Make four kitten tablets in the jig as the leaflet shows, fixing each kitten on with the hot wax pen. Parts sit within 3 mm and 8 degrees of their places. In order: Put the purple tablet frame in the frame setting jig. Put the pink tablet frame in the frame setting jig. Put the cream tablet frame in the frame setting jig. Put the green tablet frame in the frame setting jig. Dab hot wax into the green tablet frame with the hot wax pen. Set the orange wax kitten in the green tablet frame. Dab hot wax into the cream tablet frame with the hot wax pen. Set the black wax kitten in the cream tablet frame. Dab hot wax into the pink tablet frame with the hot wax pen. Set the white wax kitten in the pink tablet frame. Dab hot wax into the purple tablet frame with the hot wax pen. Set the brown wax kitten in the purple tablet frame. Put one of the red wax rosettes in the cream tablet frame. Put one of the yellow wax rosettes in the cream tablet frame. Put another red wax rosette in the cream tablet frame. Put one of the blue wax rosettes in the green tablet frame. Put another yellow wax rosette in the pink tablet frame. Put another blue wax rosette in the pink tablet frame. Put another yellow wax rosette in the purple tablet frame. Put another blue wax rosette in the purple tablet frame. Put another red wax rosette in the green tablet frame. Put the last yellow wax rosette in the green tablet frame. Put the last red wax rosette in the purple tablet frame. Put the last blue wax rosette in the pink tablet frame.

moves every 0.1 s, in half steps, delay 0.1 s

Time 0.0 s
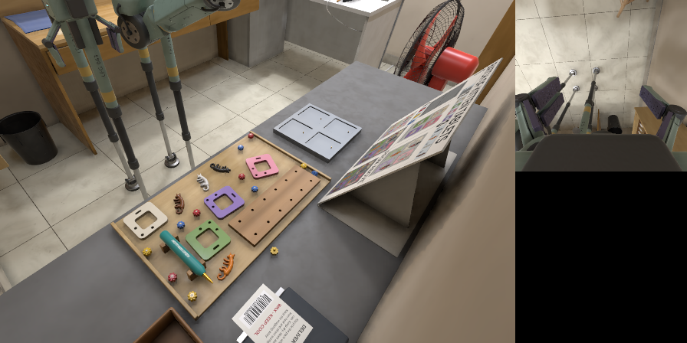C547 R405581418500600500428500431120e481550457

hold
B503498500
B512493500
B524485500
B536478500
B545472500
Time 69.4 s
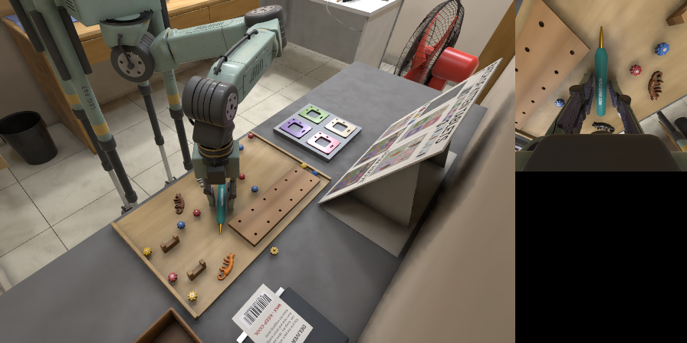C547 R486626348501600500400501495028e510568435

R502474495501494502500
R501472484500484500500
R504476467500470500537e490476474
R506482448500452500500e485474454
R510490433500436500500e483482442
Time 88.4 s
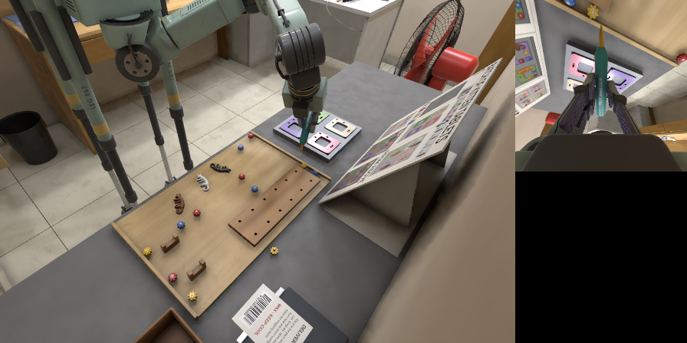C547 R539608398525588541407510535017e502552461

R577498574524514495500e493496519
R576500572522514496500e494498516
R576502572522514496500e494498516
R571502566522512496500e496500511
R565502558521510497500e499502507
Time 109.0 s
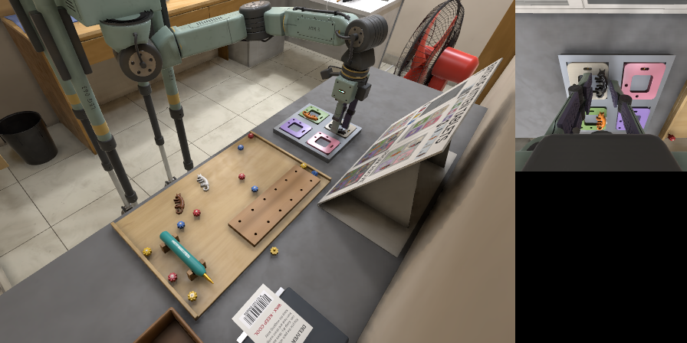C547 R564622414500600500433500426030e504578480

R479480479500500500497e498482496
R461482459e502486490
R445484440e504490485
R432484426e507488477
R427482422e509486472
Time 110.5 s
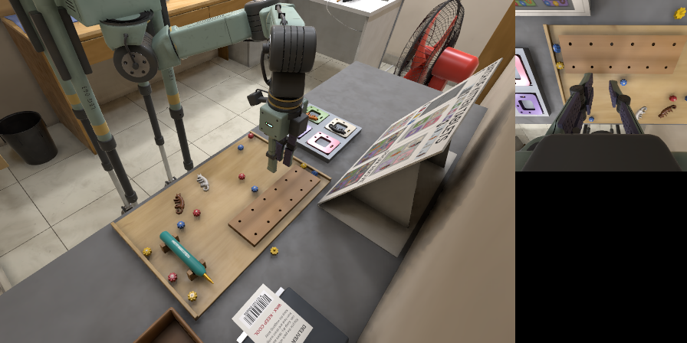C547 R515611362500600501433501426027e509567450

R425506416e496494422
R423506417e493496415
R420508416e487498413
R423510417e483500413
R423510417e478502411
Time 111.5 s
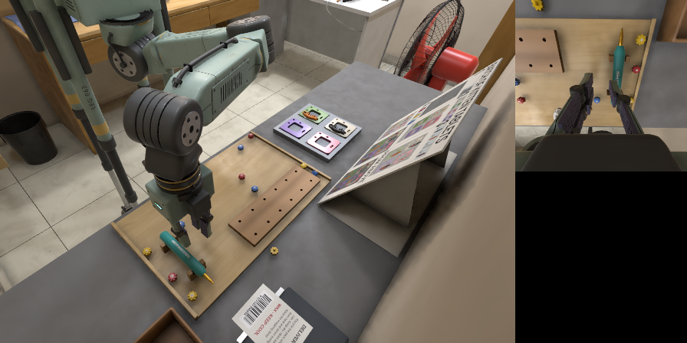C547 R474616319500600501434500425027e500565405

R490504487
hold
hold
hold
hold
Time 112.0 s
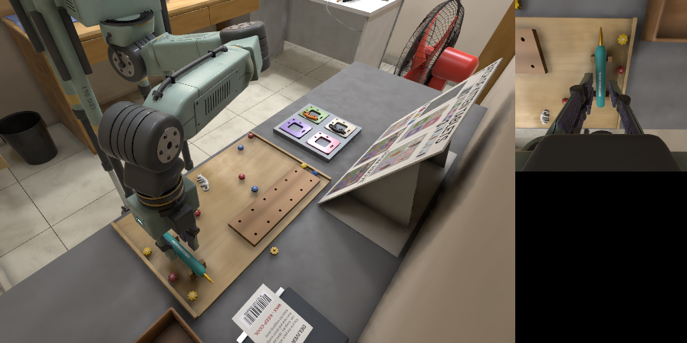C547 R471617315500600500434500425027e498566401

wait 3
R500502500
R500504500
R502506499
R502510499
R500516500
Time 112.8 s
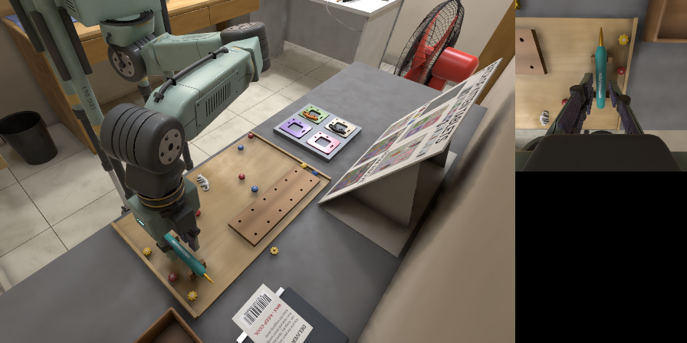C547 R471618315500600500434500425027e498566401

R500520500
R500520500
R500514500
R500508500
R500504500
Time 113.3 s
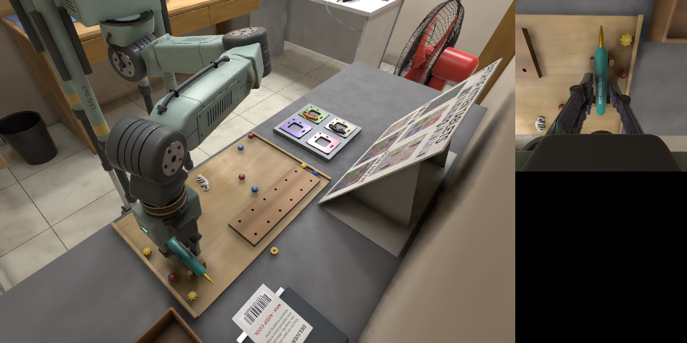C547 R471622315500600500434500425027e499569401

hold
hold
R500500500500500500482
hold
hold
hold
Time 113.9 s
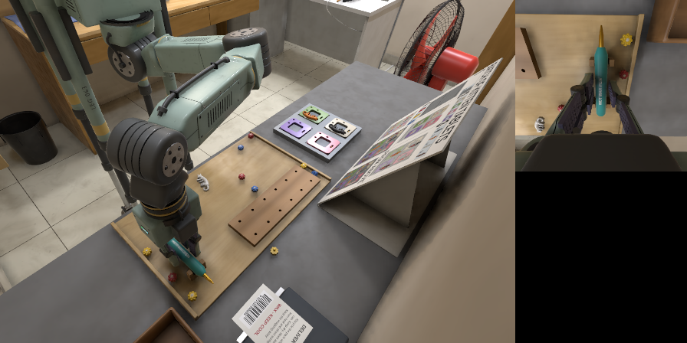C547 R471623315500600500434500425022e499569401

hold
hold
hold
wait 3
R500496500
R500490500
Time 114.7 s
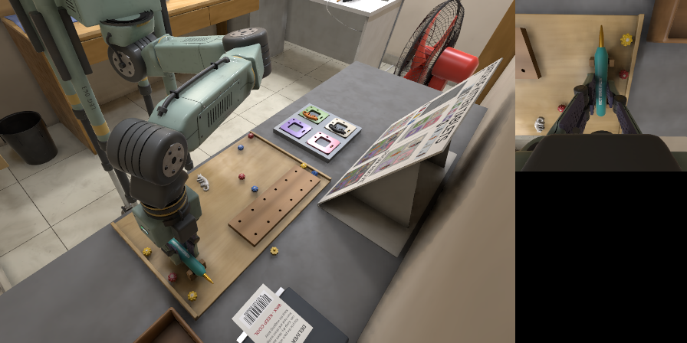C547 R471623315500600500434500425017e499569401

R500482500
R501478502
R509476509502504499500
R519476522505510497500e502482514
R536476543509518496500e508480527
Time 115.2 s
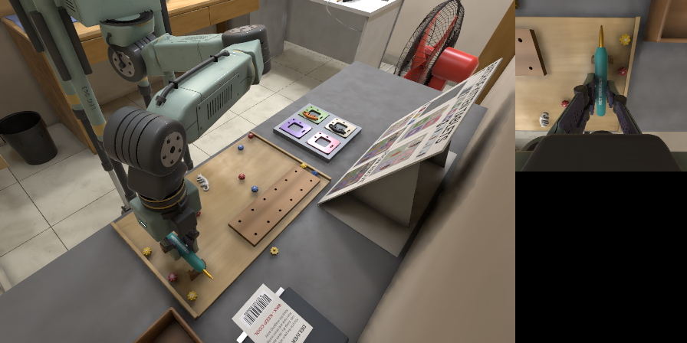C547 R471618316500600500433500426017e499567401

R552476562514526493500e513480541
R567476575518532491500e517484550
R572476581521536492500e516482552
R573478585522536494500e515482555
R575480588522536494500e514484558
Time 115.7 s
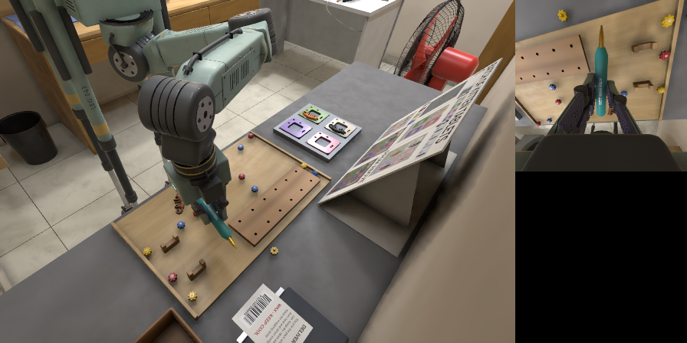C547 R485612332507599512417512445017e502562412

R574482586522536496500e511488557
R576482586525536497500e510490553
R577484587525536497500e506484555
R575488588526536499500e496464557
R575492588527534501500e494464556
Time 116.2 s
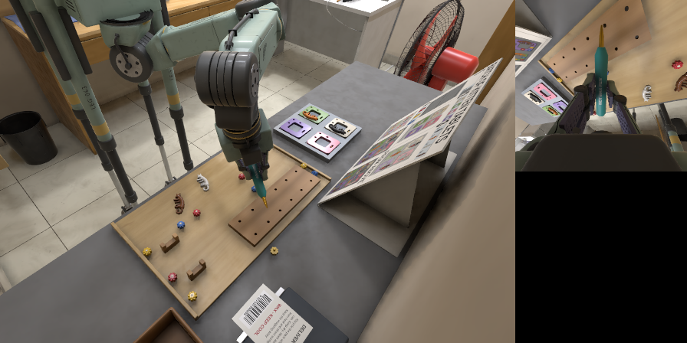C547 R506607355517595527405523479017e505559428

R573492585527534501500e496480553
R577496587528534502500e501492553
R576498586528532502500e500496551
R577500587529532504500e499496549
R574504586529532506500e496496548
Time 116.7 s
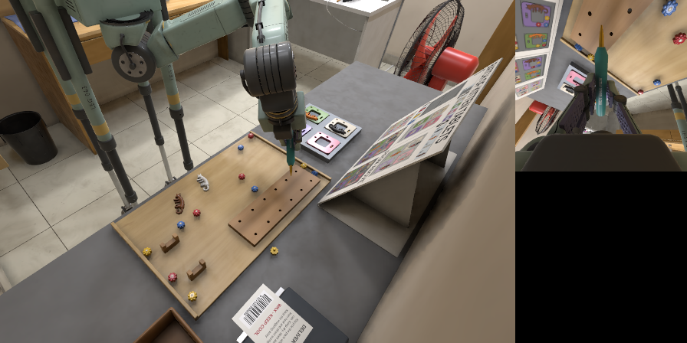C547 R526606378526587543404522515017e505554443

R574506586529532506500e495494545
R574506586530530508500e494496543
R568506578528526507500e495496536
R562506570526524508500e495496531
R546504551520518504500
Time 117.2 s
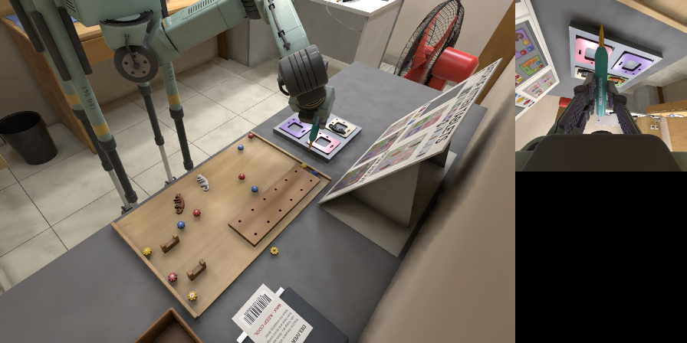C547 R545607401534576556411507544017e504553454

R527502529512510501500
R512502512505506502500
hold
R500500500
hold
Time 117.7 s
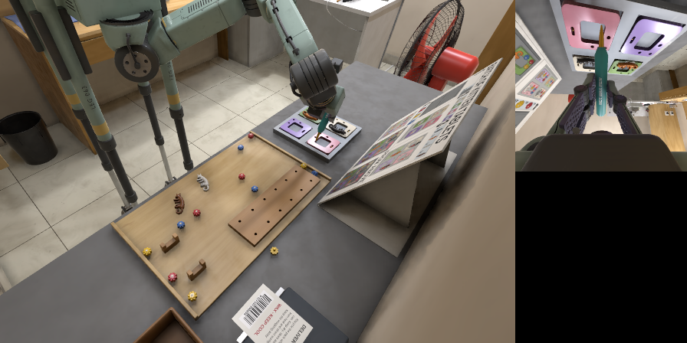C547 R552608409537571560415500553017e503553458

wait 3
R500502500
R500504500
R500508500
R499510498
R499510498
R500510500
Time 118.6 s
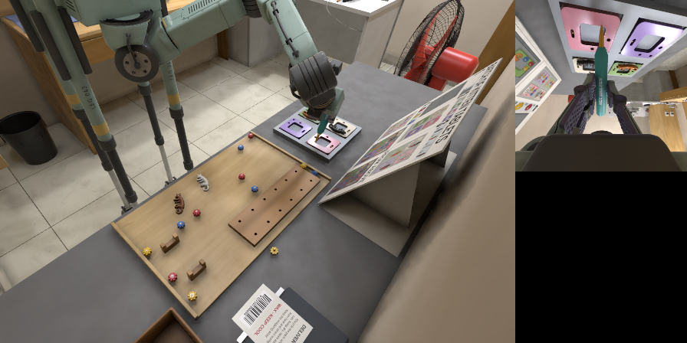C547 R552609409537571560415500553017e503553458

R500508500
R500506500
hold
R502500499
R505500496
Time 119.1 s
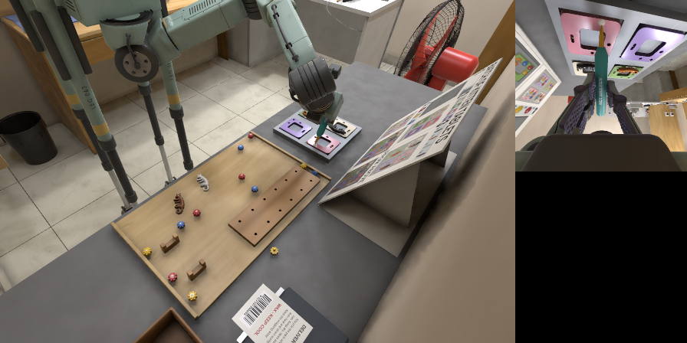C547 R552611409537571560415500553017e504554458

R506500493
R507500492
R508500494
R508500494
R508500494499500498500
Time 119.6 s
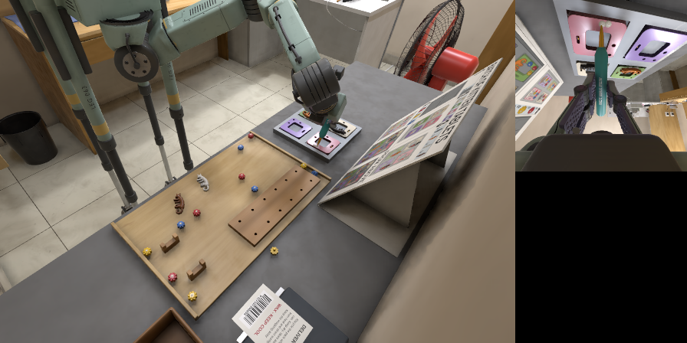C547 R554611407537571560415499553017e504555456

R507498492
R506498493
R505500496
R504500498
R502498499
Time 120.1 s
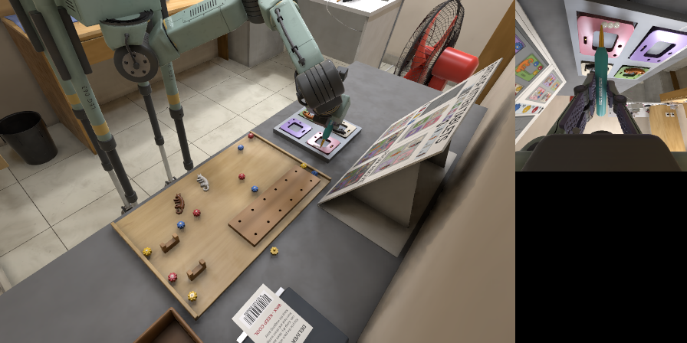C547 R555611405538571560415500553017e505556454

R500494500
R500490500
R500488500
R500490500
R500494500
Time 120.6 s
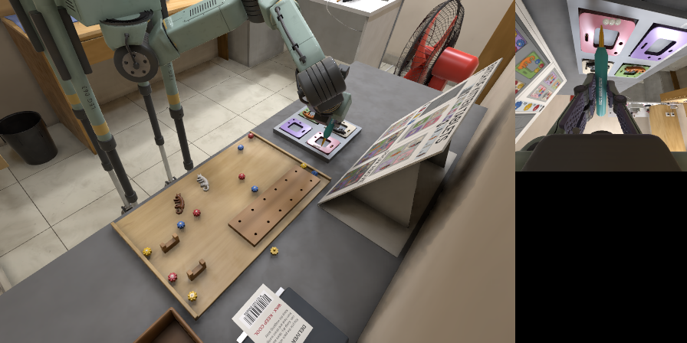C547 R556609405538571560415500553017e505555454

hold
hold
R492498493497498499500e497492493
R482494482495494498500
R464492462487488495500
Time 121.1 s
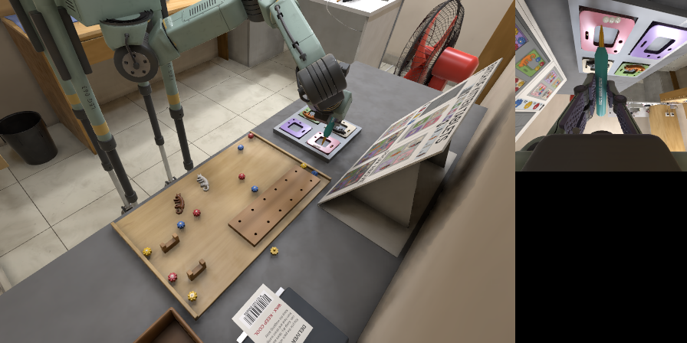C547 R555609405537571559415501553017e504554454

R448492443480480494500
R433494430474476492500e505504469
R425494421472472491500e503502465
R423494417471470494500e503502459
R423496417471470496500e504506456
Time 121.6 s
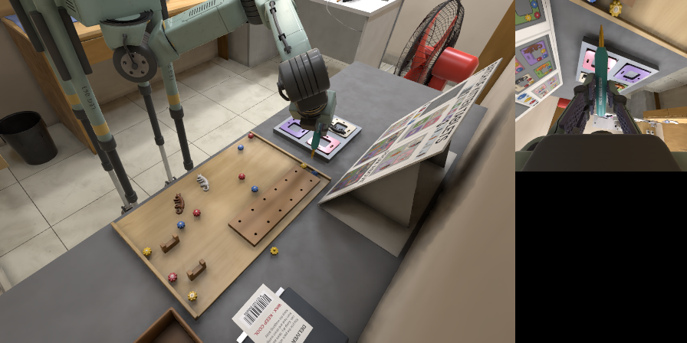C547 R541607390533579551408515535017e505554447

R424500419473468495500e502506457
R421502418473468495500e500506453
R423502417472466498500e500508453
R423504417472466498500e499508452
R424508419473466499500e497508453
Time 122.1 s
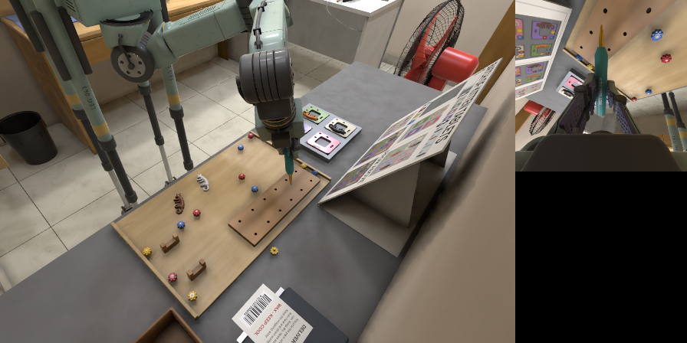C547 R520606367524590538403525502017e505556435

R424512419476466500500e495508452
R423514417476466500500e494512450
R424516419477466502500e492512451
R424518419476466505500e490512451
R426518420478464504500e489514450
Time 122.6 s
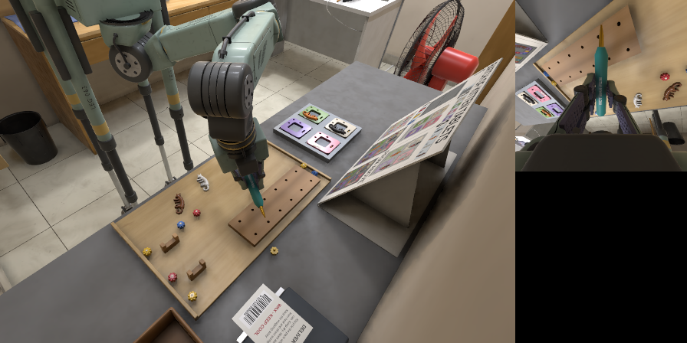C547 R499610346514596523408522466017e504558421

R424520419478464506500e488514451
R425522421478466506500e487512453
R427524422479466508500e486516451
R434524427481468507500e486516456
R448524443486474507500
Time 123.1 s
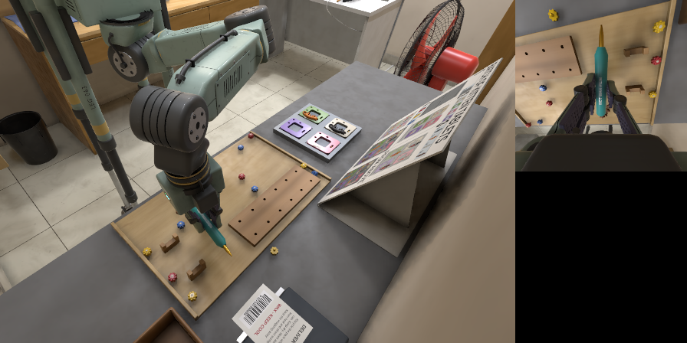C547 R479615324504600507424508436017e500562407

R463524460489482505500
R483522479495490503500
R495520494
R500514500
R500510500
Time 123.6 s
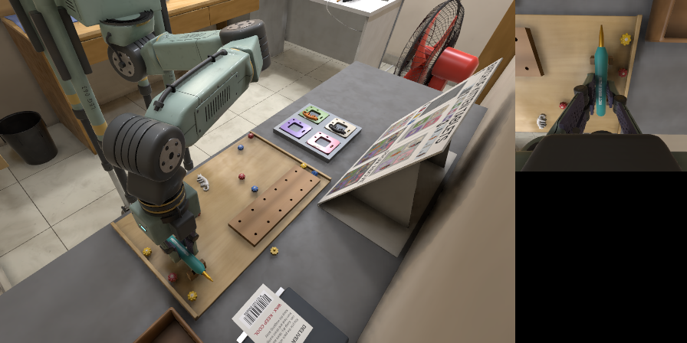C547 R470621315500600500434500425017e498566401

R502504499
hold
hold
hold
R500500500500500500510
hold
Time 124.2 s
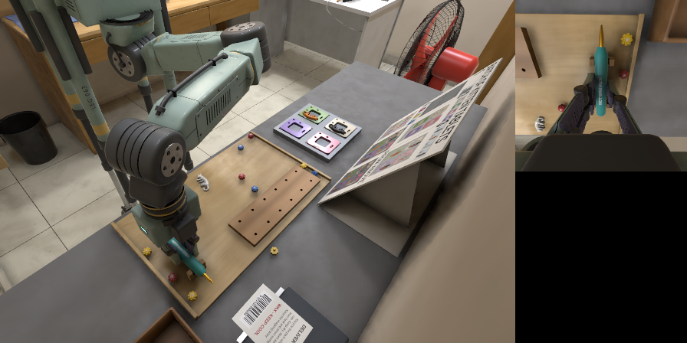C547 R471622315500600500434500425017e498566401

hold
hold
hold
hold
R500498500
R500494500
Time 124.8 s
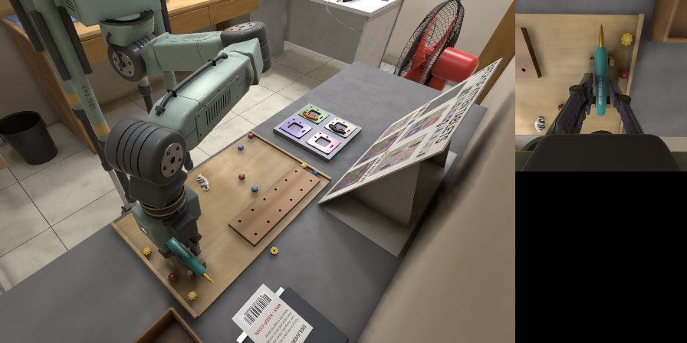C547 R471622315500600500434500425028e498567401

R500486500
R500478500
R500474504500498500500e496482506
R501474511500492500500
R502478528500480500537
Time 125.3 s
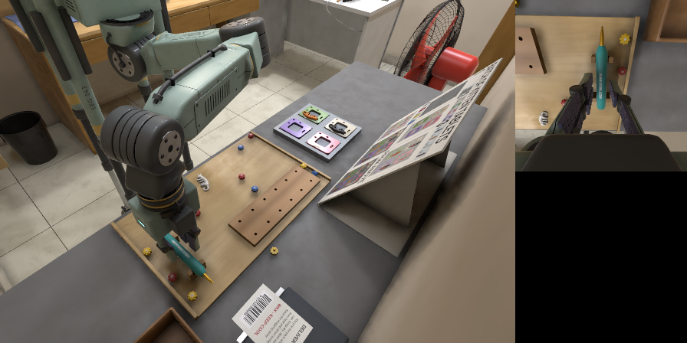C547 R471618316500600500435500424028e498564401

R503484549500464500500
R504490569500448500500
R503494581500438500500e529498570
R505500589501432502500e529502579
R505506589501432502500
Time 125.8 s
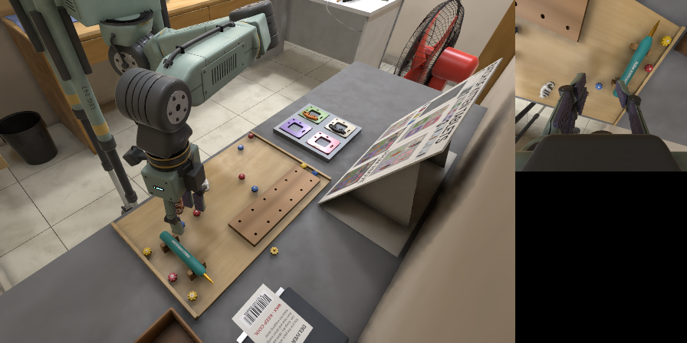C547 R471614332501600499472499404054e502560414

R505512589501432502500
R503516590501432502500e520514579
R505520586503434501500e517518578
R505524580503438501500e508508574
R502520565503450501500e500494566
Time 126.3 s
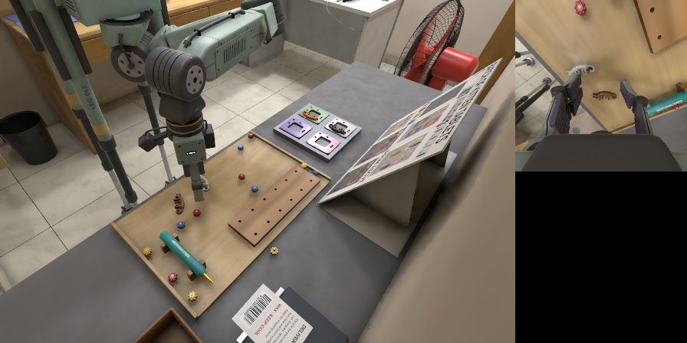C547 R473618355500600500533499406065e508561437

R501512544501466502500e499498545
R502508523500482500500e499498525
R502504508
hold
R500500500503500501500
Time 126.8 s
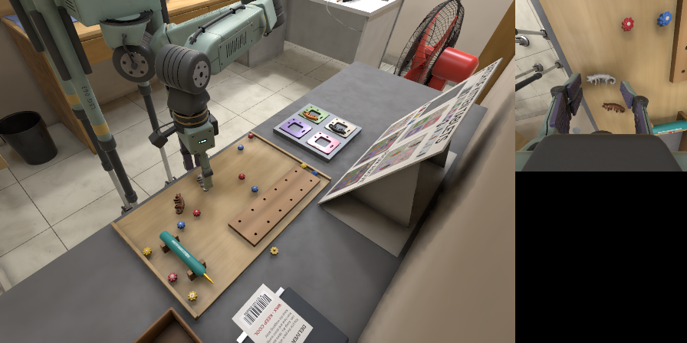C547 R473621364500600499553499415065e508561448

hold
R500500500500500500500
hold
hold
hold
R500504500
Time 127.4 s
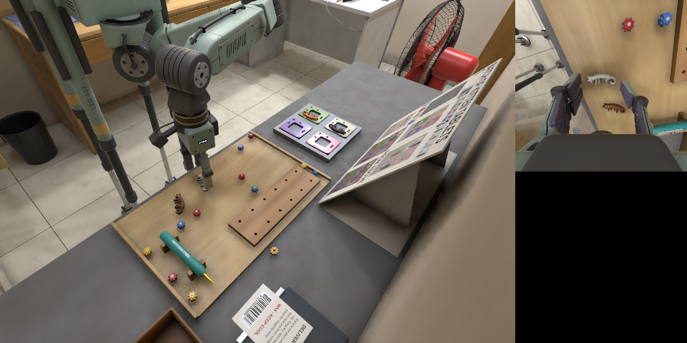C547 R473621364500600500553500415065e508561447

R500506500
R500510500
R500512500500502500500
R500514500
R500516500
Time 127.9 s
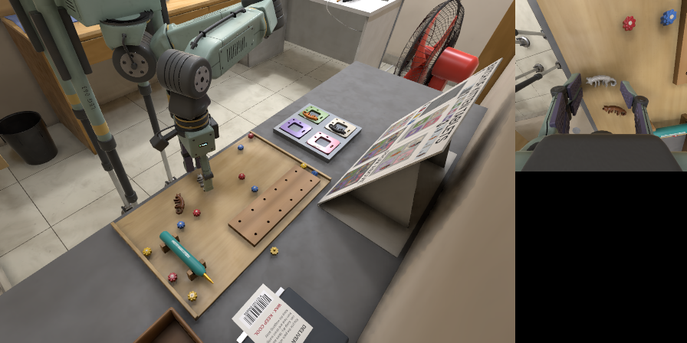C547 R473623364500600500552500415065e508562447

R501516502
R501512502
R502506499
hold
hold
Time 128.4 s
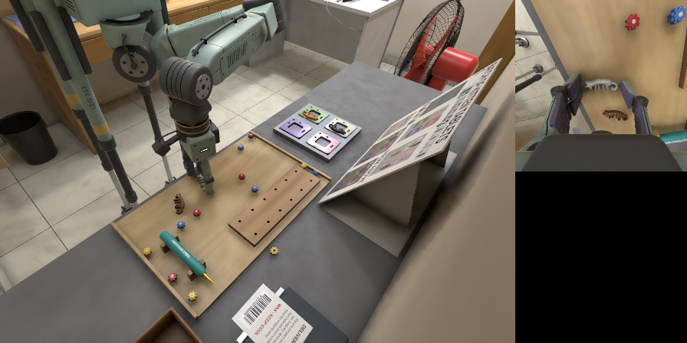C547 R473626364500600500552500415065e508563447

R500500500500500500485
hold
hold
hold
hold
hold
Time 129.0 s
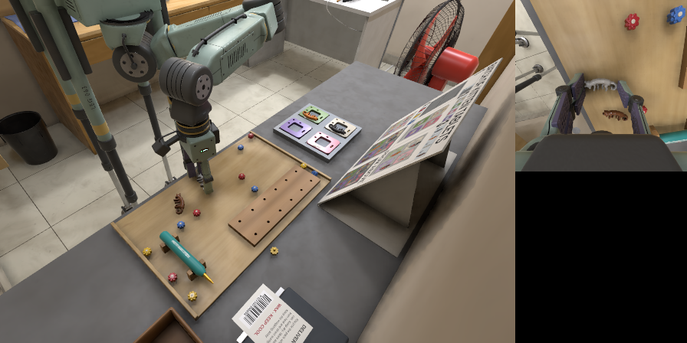C547 R473626364500600500552500415055e508563447

R500500500500500500492
hold
hold
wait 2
R500498500
R500496500
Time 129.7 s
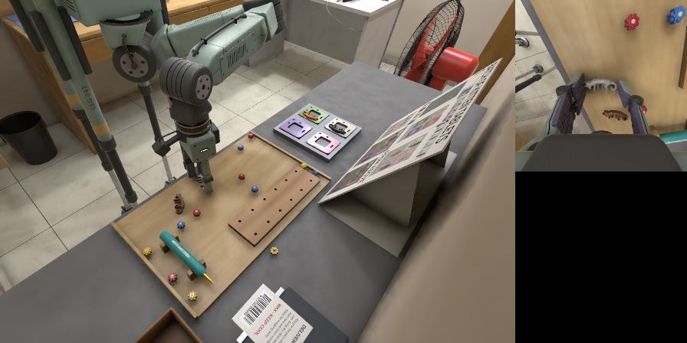C547 R473626364500600500552500415055e508563447

R500492500
R501488502500502500500
R509486505500510500500
R520484508500520500500
R536484516500540500500
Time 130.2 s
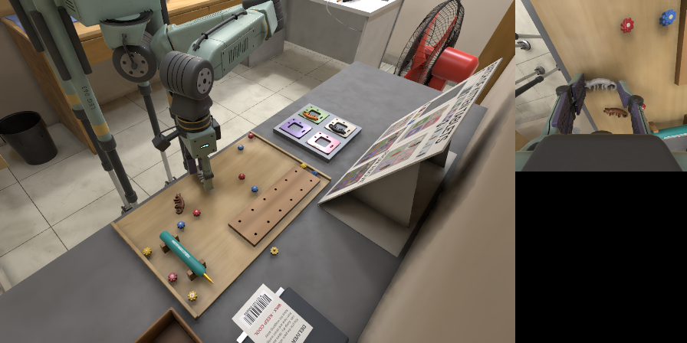C547 R475623364500600500548500412055e508563448

R551482524500556500500
R562484528500566500500e503526543
R565484529500570500500e500524538
R566484531502574499500e500526538
R568486532501576497500e499528536
